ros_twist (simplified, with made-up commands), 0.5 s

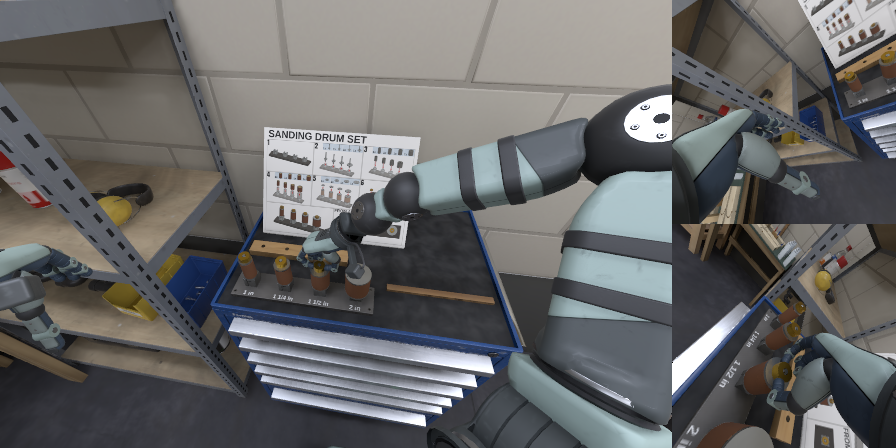R 453 -132 100, 0 0 -100, 68 73 0, 10, tips 11 23 91, 17 55 92, 6 37 54, -8 34 48. L 398 199 272, 1 -1 -100, -100 0 -1, 81, tips 13 10 103, 18 -89 104, 3 -89 105, -11 -90 102. Base. Camera 129 -31 548, 67 -29 -68, -39 -92 0

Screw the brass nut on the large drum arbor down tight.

right_twist: {linear: {x: 0.002, y: -0.003, z: -0.001}, angular: {x: 0.00, y: 0.02, z: -0.72}}
right_gripper: {position: 0.000}
right_thumb: {thumb_x: 0.004, thumb_y: 0.011, thumb_z: -0.006}
right_index: {index_x: 0.003, index_y: -0.008, index_z: -0.008}
right_middle: {middle_x: 0.000, middle_y: 0.000, middle_z: 0.000}
right_ring: {ring_x: 0.000, ring_y: 0.000, ring_z: 0.000}
left_twist: {linear: {x: 0.001, y: -0.002, z: 0.000}, angular: {x: 0.00, y: 0.00, z: 0.00}}
left_gripper: {position: 0.081}
left_thumb: {thumb_x: 0.000, thumb_y: 0.000, thumb_z: 0.000}
left_index: {index_x: 0.000, index_y: 0.000, index_z: 0.000}
left_middle: {middle_x: 0.000, middle_y: 0.000, middle_z: 0.000}
left_ring: {ring_x: 0.000, ring_y: 0.000, ring_z: 0.000}
cmd_vel: {linear: {x: 0.000, y: 0.000}, angular: {z: 0.000}}
